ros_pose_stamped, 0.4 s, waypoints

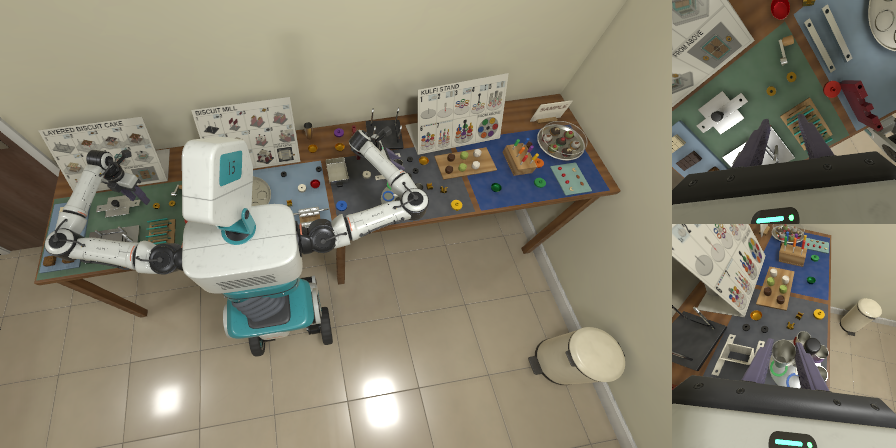R 387 -592 1005, 6 -66 -75, -100 -9 0, 40. L 420 461 962, 0 0 -100, -42 -91 0, 52. Base. Camera -426 -228 2175, 45 -5 -89, -15 -99 -2
right_pose: {position: {x: 0.3872, y: -0.5919, z: 1.0053}, orientation: {x: 0.690, y: -0.630, z: 0.264, w: 0.240}}
right_gripper: {position: 0.0399}
left_pose: {position: {x: 0.4200, y: 0.4607, z: 0.9624}, orientation: {x: -0.976, y: 0.217, z: -0.001, w: 0.000}}
left_gripper: {position: 0.0524}
base: {forward: 0.0000, left: 0.0000, turn_left: 0.000}

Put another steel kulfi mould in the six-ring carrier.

right_pose: {position: {x: 0.3871, y: -0.5925, z: 0.9469}, orientation: {x: 0.691, y: -0.629, z: 0.264, w: 0.240}}
right_gripper: {position: 0.0300}
left_pose: {position: {x: 0.4200, y: 0.4606, z: 0.9624}, orientation: {x: -0.976, y: 0.217, z: -0.001, w: 0.000}}
